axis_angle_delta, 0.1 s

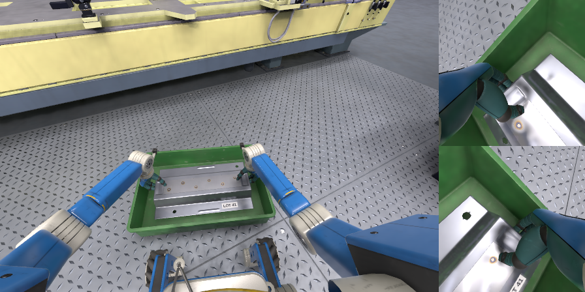R 570 -173 84, 1 54 -84, -1 -84 -54, 22, tips 15 19 123, 20 60 124, 3 52 123. L 578 233 82, -1 -54 -84, -1 -84 54, 21, tips 14 -22 123, 22 -61 124, 5 -55 125. Base. Head -6 48. Camera 133 -8 843, 66 -7 -75, -10 -99 0

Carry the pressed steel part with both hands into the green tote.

right position: 0.2 0.3 -1.6; rotation: -0.97 -0.04 -0.25 3.0; gripper: 0.7; thumb: 0.9 2.6 -0.7; index: 0.0 -1.4 -0.5; middle: 0.2 -1.1 -0.5
left position: 0.2 -0.4 -1.6; rotation: 0.97 -0.25 0.00 2.2; gripper: 0.6; thumb: 0.4 -2.2 -0.6; index: -0.1 1.9 -0.7; middle: 0.0 1.1 -0.5
base: 0.0 0.0 0.0
